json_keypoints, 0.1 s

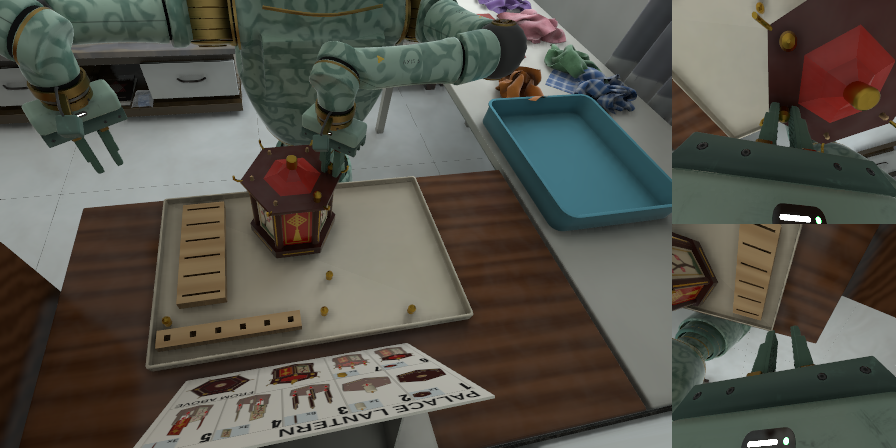R 449 -419 267, 0 1 -100, 49 -87 0, 20. L 440 -30 192, 1 1 -100, -65 -76 -1, 15. Base. Camera 954 -164 721, -57 17 -80, 20 98 7
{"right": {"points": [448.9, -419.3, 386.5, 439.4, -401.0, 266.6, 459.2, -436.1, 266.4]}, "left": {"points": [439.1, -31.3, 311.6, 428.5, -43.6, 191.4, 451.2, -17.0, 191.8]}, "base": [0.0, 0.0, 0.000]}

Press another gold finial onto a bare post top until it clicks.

{"right": {"points": [448.9, -419.2, 386.5, 439.4, -401.0, 266.6, 459.2, -436.0, 266.4]}, "left": {"points": [438.7, -30.4, 306.1, 433.0, -37.0, 186.0, 446.0, -21.8, 186.2]}, "base": [0.0, 0.1, 0.000]}
